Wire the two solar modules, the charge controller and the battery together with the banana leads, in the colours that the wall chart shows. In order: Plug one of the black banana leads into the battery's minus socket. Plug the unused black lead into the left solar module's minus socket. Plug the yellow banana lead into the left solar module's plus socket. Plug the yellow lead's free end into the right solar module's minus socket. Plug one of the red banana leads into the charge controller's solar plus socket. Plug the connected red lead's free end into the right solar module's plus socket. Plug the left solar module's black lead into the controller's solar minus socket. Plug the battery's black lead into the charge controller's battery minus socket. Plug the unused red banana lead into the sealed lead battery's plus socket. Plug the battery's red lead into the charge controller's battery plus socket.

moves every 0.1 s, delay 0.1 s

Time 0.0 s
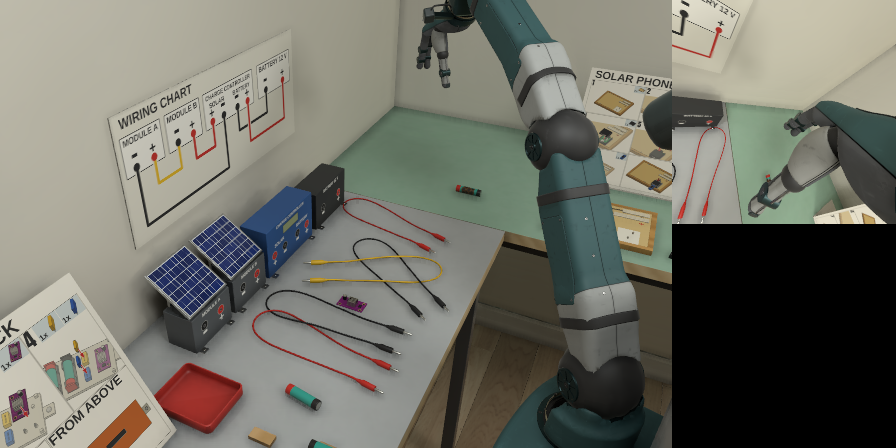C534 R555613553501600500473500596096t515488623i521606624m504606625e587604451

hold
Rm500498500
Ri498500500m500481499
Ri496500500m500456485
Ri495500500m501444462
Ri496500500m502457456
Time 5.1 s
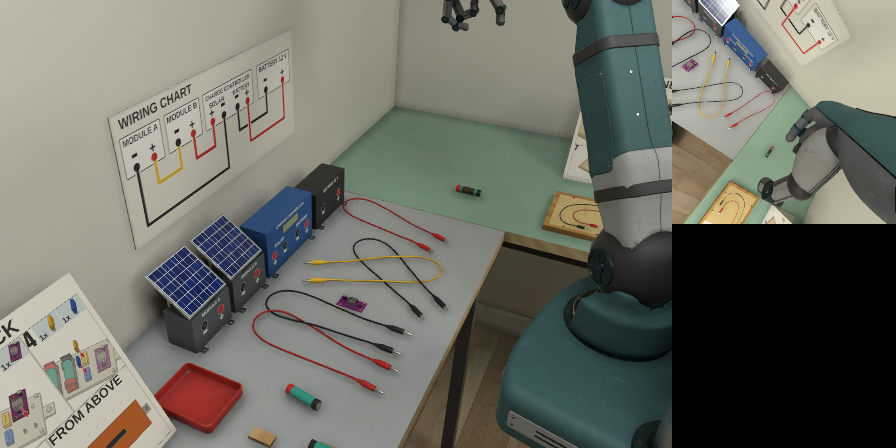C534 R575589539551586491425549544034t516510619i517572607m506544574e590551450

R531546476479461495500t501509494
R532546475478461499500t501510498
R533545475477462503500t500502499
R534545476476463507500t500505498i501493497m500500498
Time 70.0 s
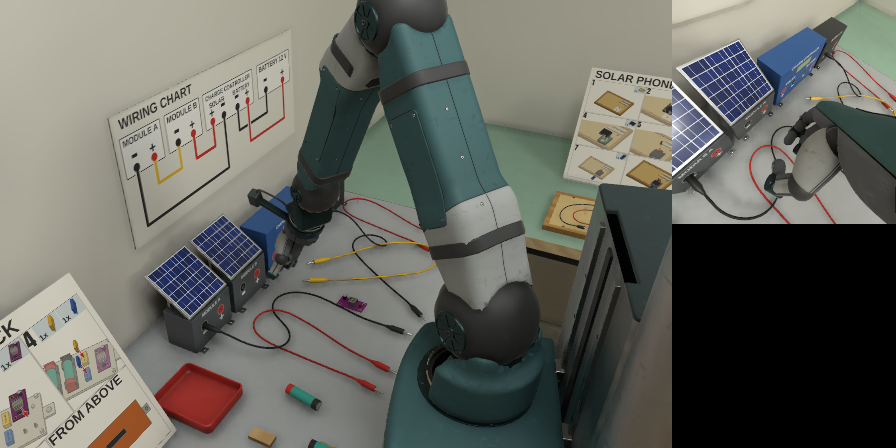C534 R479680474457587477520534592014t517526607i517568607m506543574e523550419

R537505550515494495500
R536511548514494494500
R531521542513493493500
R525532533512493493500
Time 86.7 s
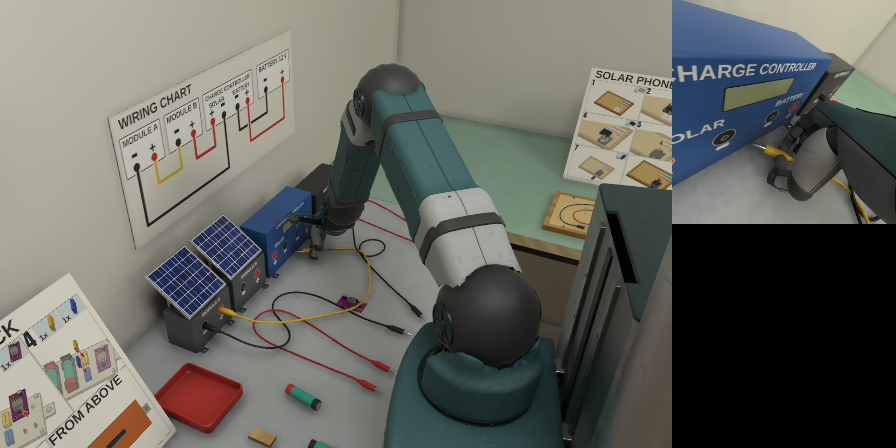C534 R493710532472596502505499600001t518532607i519553609m506543574e524588454

Rt501506496i502491494
hold
Rt500507496i502490494m500500497
Rm500500497
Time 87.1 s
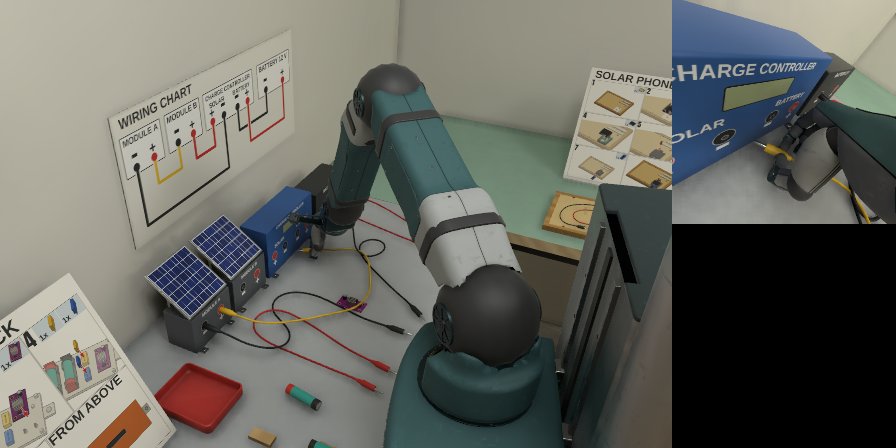C534 R493710532472596502505499600000t518534606i520553608m506544571e524588454

Ri501490494m500500497
Rm500500497
hold
Rm500500497
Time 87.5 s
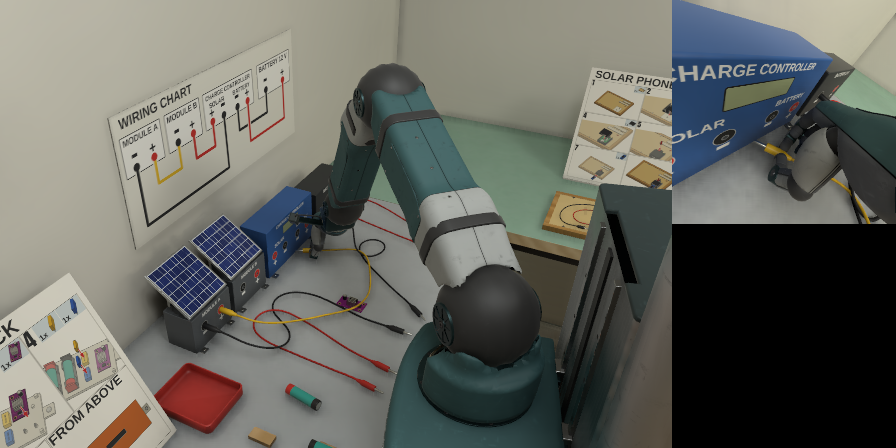C534 R493710532472596502505499600000t518534606i519554608m506544568e524588454

R500499500t501511494i503485490m500500497
R500496500t501514492i504483488
R501489499t501515491i504482487m500501498
R503479497499501501500t502516491i504482487
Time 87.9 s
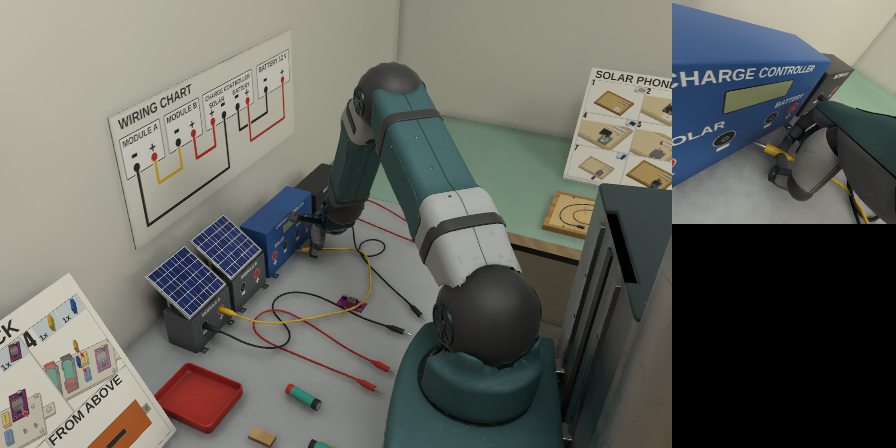C534 R493709531472596502505499600000t518534607i519553609m506544564e524588453

R508469492497504502500
R514461485495507503500
R518457474492510504500
R519457462489513506500
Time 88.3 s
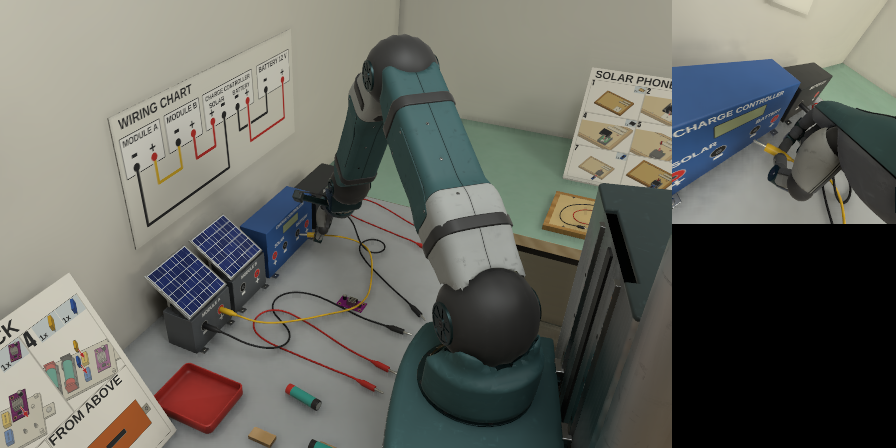C534 R497695527469595499512505599000t518534607i519553609m506545563e527577448

R516463451488514506500
R510471443486514506500
R500483439485514506500
R488495438484512505500
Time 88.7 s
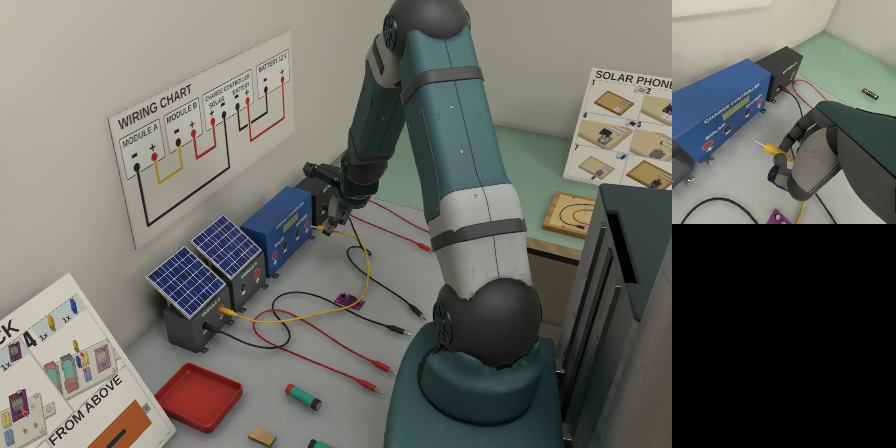C534 R502680505459591491531523592000t518534607i519553609m506545563e532558433

R475508443485509504500
R463519451486506503500
R457528463487504501500
R457534477489502500500
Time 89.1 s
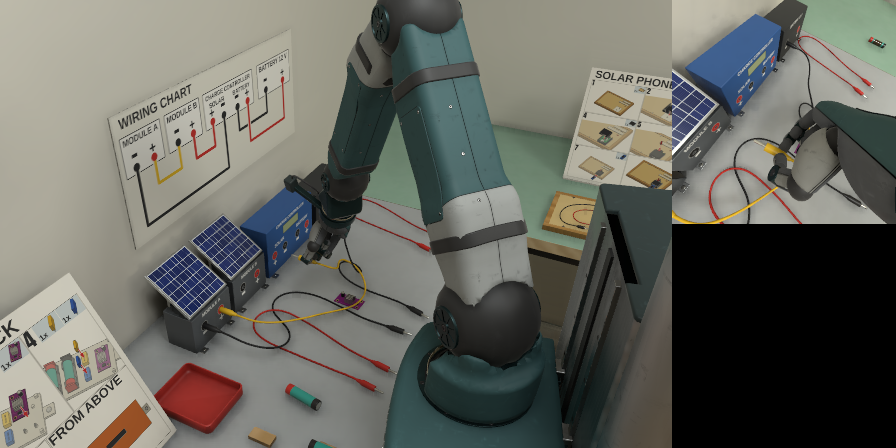C534 R491685482453585478540543581000t518534607i519553609m506545563e528553425

R461534488492501500500t501516491i505482486
R468530496495500500500
R478522501
R486513503
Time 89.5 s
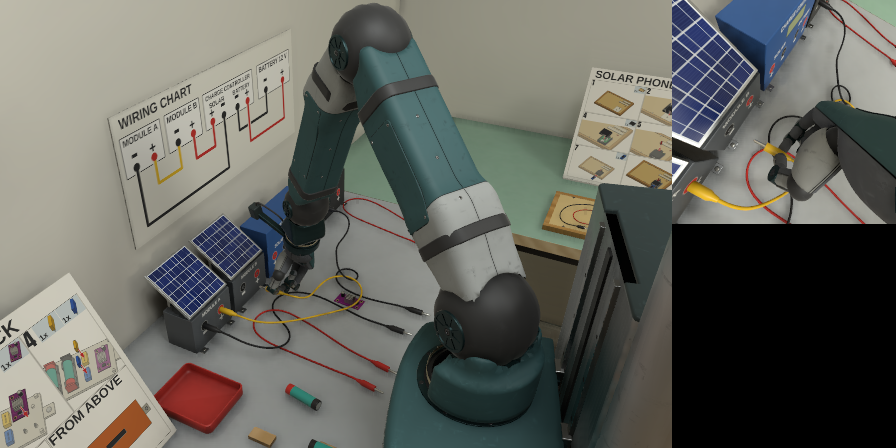C534 R476698478453583470541551576000t518534607i519553609m506545563e516563431

R493506502
R497502501
hold
hold
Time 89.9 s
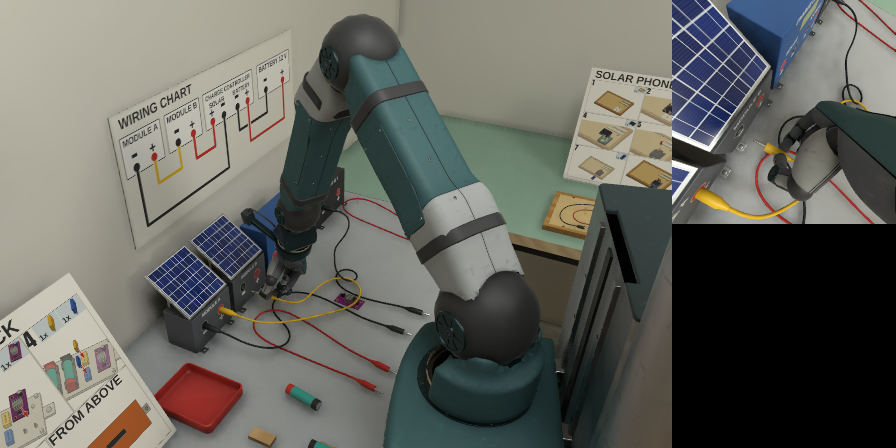C534 R473701479453583470541551576000t518534607i519553609m506545563e513566434

hold
R499500500
R497499501500501500500
R496499502500501501500
R495499503501502501500
R495500503501502501500
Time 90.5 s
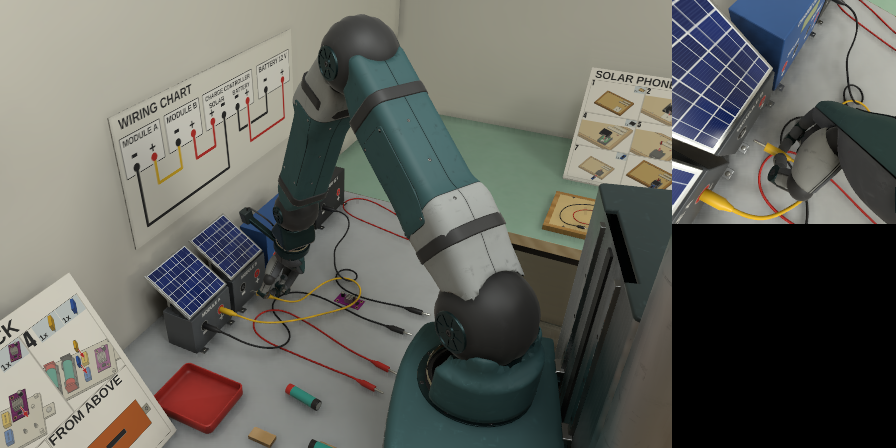C534 R472700479452582470541551575000t518534607i519553609m506545563e512567433

R495500503
R495500502
R495499502500500500500
R495500502
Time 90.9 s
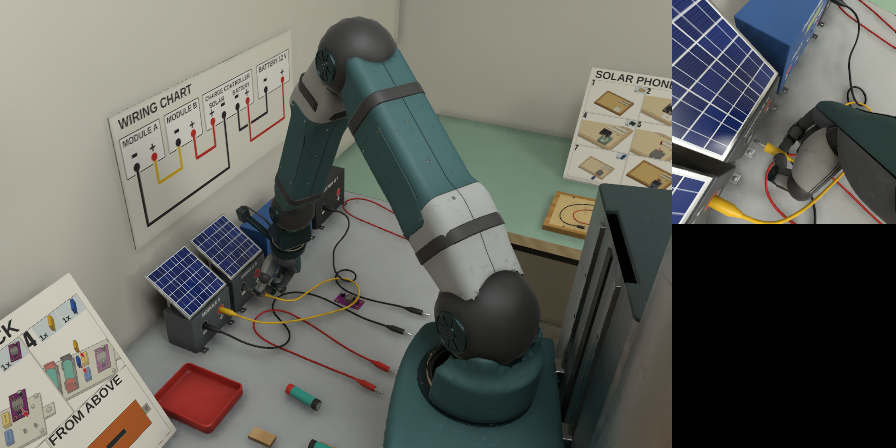C534 R470700480450582471542551575000t518534607i519553609m506545563e511567434

R495500503
R494500503500499500500
R495500502
R497500501
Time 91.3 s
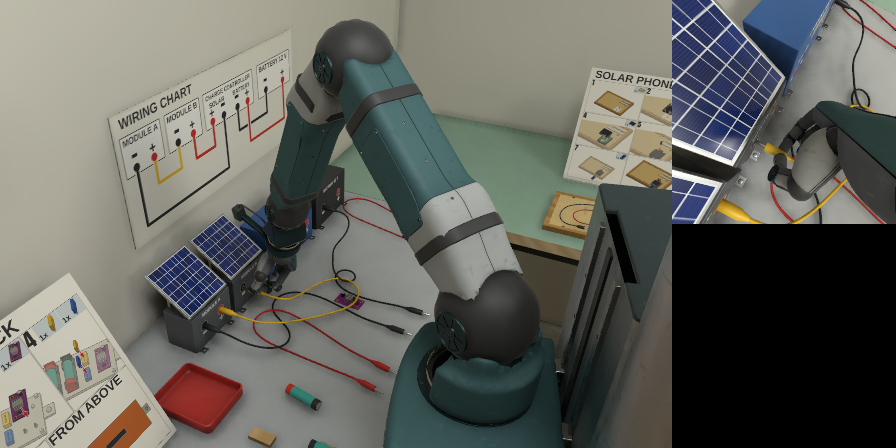C534 R468700481450582471541552575000t518534607i519553609m506545563e510568434

hold
hold
R498499501
R497499502
R495499503
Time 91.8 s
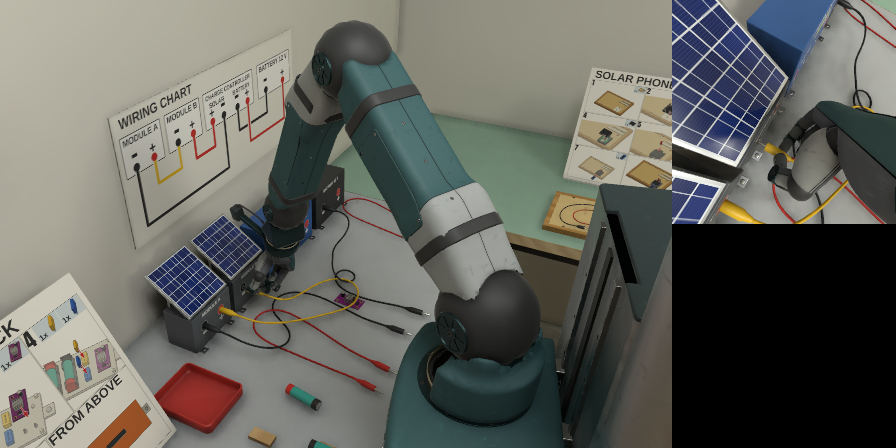C534 R467700481451582471541552575000t518534607i519553609m506545563e510568434

R493500503500499500500
R493500503
R493499504t500515491i504481485
R492499505501499500500
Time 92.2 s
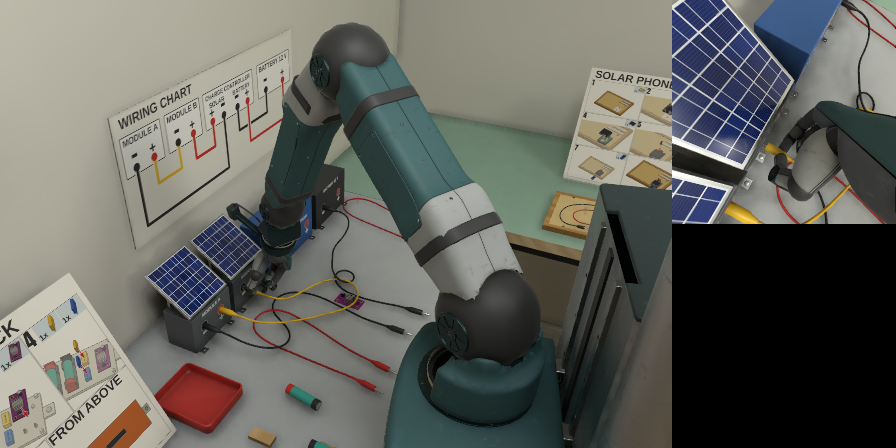C534 R466700482451582470541552575000t517534607i519553609m506545563e509569434

R491500505
R491500505
R491499505
R490499505501499500500t504516491i504482487
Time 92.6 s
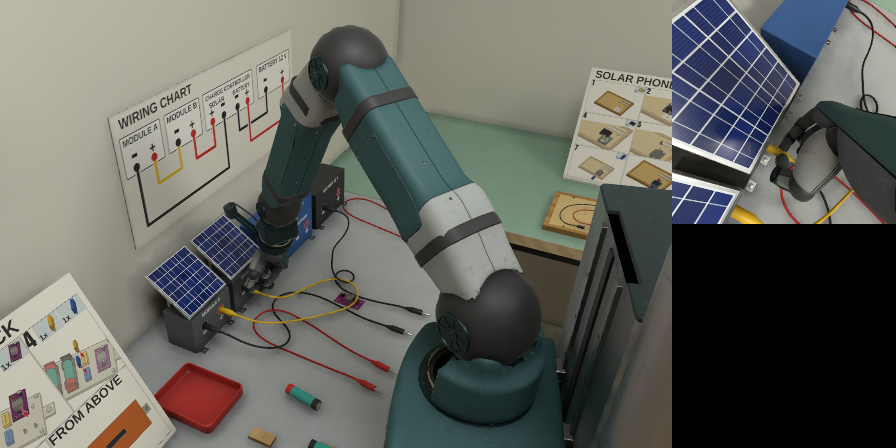C534 R464700483451582470540552576000t515535606i519553609m506545563e509570434

R499500500500500500500
hold
hold
R499500501
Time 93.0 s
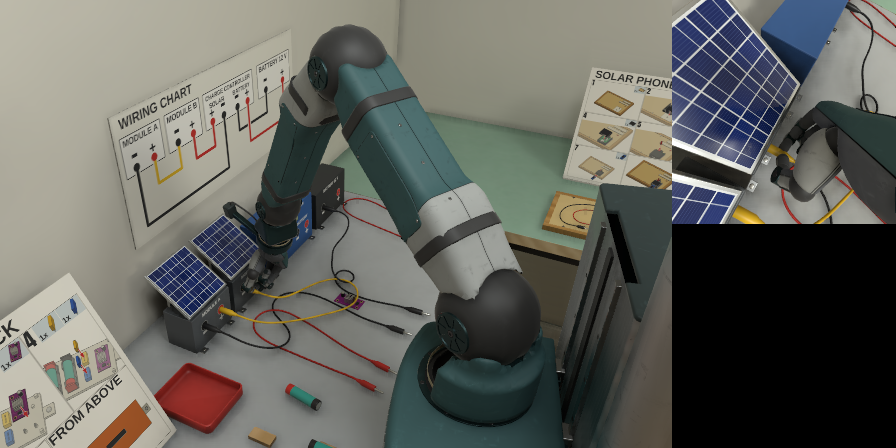C534 R464700483451582470540552575000t515535606i519553609m506545563e509570434

hold
hold
R499500501501499500500t503511494i503488492
R500500500t501503499i501497499
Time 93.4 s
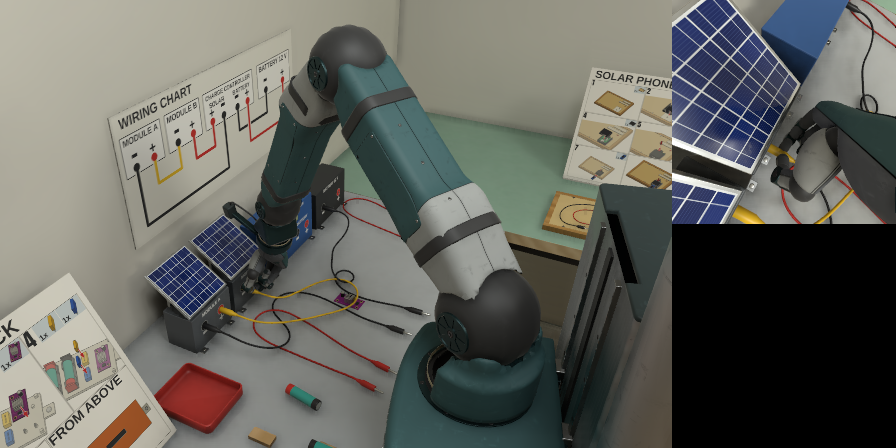C534 R464700483451582470540552576000t515535606i519553609m506545563e509570434

Rt500498500i500501500
R501498500t500496500i500503500
R503490500t500493500i499508499m500500501
R508479499t500490501i498516498m500499505
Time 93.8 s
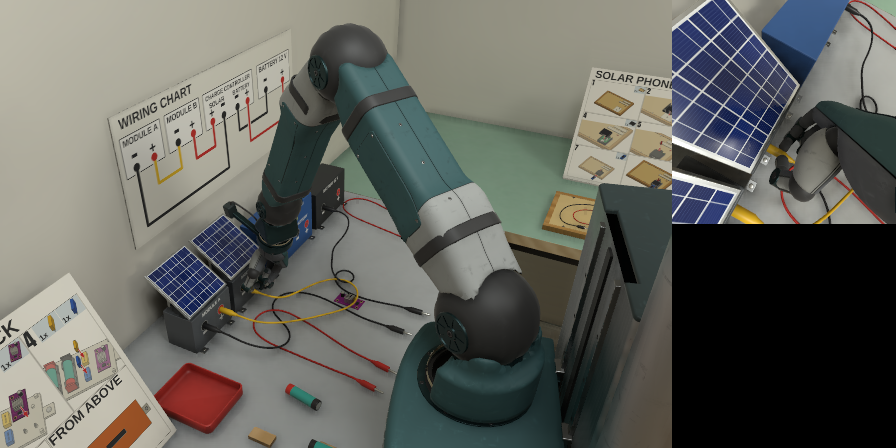C534 R464699483451582470540551576003t515532606i519556610m506545563e509569434

R517469495499494497500t501495500i498514498m500500506
R525465491498485493500t502499500i499507499m500500506
R528469487497472490500i500500499m500500506
R528477484495462488500m500499505
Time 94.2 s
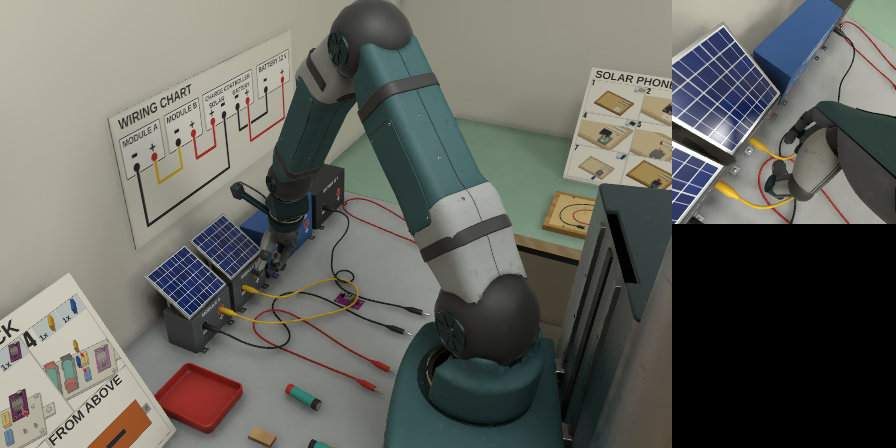C534 R473687480461584463531550581016t516526607i517569608m506544570e515561429

R524485483494457488500i500498500
R520492484493455489500m500500502
R518496484492455491500
R517498483491455493500
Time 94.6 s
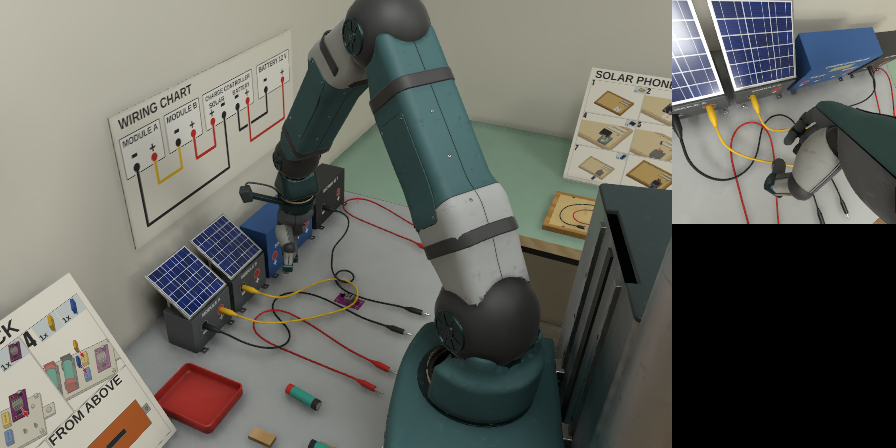C534 R484681473506584445487555583014t517527606i517567608m506543574e520556426

R516498483490455494500
R515498483489455496500
R516499483489456497500
R517500482488456499500
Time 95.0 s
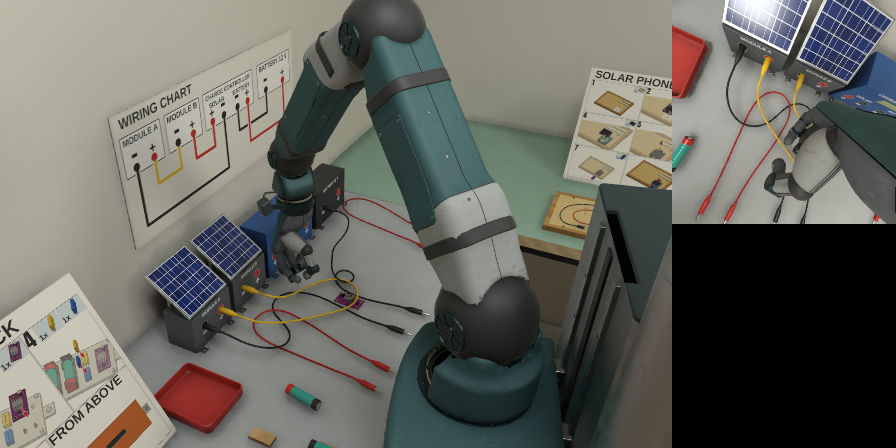C534 R493680466547574452445567550014t517527606i517567608m506544574e518557426

R517500481487456500500
R516500481487456502500
R517501481486456503500
R518501481484457504500
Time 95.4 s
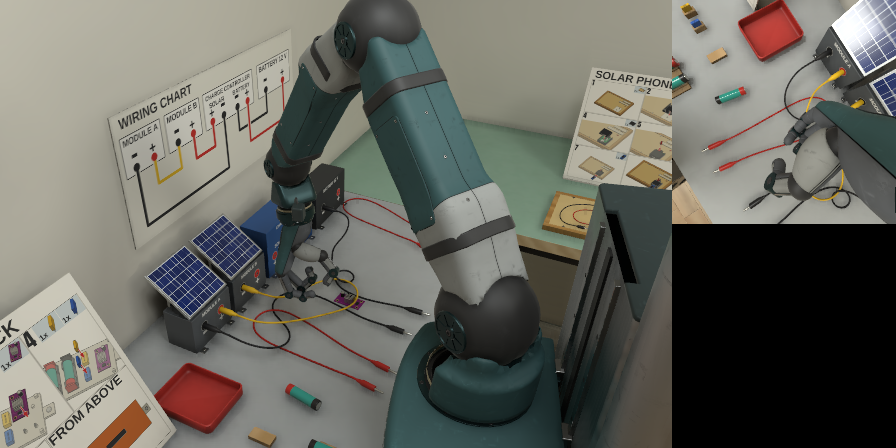C534 R501680459570569479429570495014t517527606i517567608m506544574e517558426

R519500482483458505500
R519501482483459507500
R519502482482459508500
R520503482480460510500
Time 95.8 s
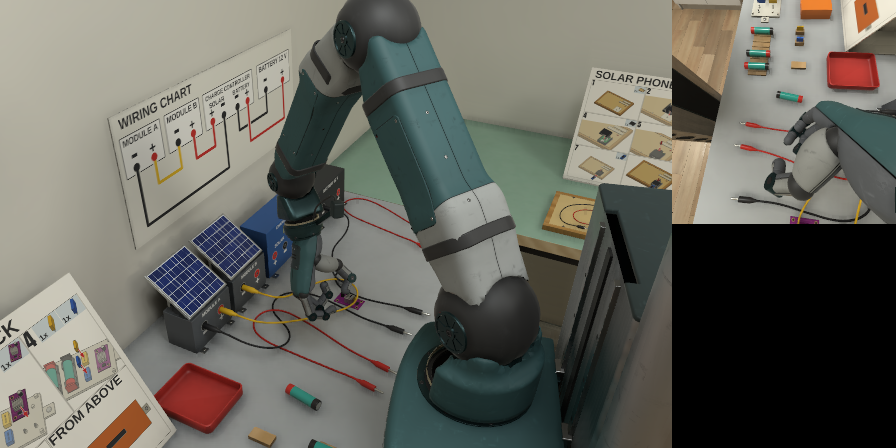C534 R509680452568573506445556438014t517527606i517567608m506544574e517557425

R521505483479461511500
R521508484478463513500
R519516486478465515500
R516525488479468516500
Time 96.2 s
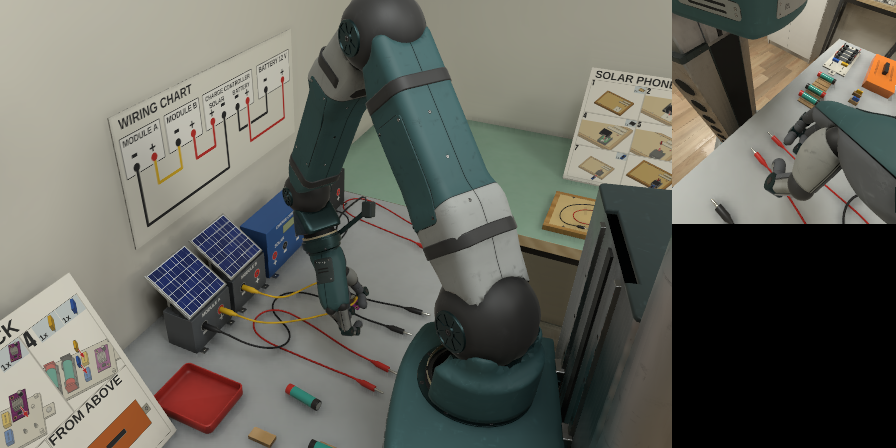C534 R518684445547587514484524404014t517527606i517567608m506544574e518557426

R509533493483477512500
R502536497489485508500
R500530500494491505500
R500520500497495503500
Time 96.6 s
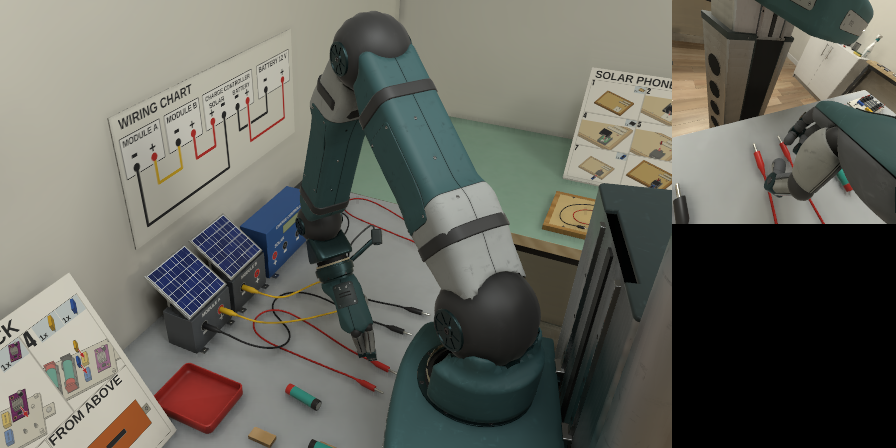C534 R520698442529596505513502401014t517527606i517567608m506544574e516566435

R500509500499498502500
R500503500500499501500
R500500500
hold
hold
